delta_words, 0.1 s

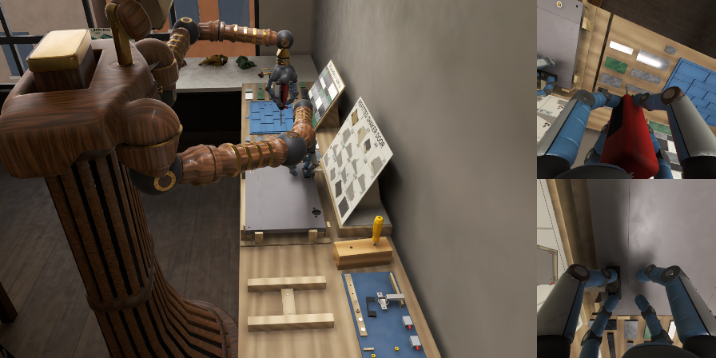R 135 1005 1525, 0 100 0, -75 0 67, 54, tips 0 -37 179, 36 0 179, 0 37 179, -36 0 178. L 59 815 1816, -2 100 0, -92 -2 38, 35, tips 0 29 176, 27 -2 176, -1 -25 176, -27 1 176. Base. Camera 1097, 0 57 82, 100 1 0

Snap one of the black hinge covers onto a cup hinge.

R left 1 down 11 near 1 tipaway 0 open 1t500499500i500500500m500501500r499499501 L up 1 close 15t500475485i467502479m500530481r533500479 B500500500
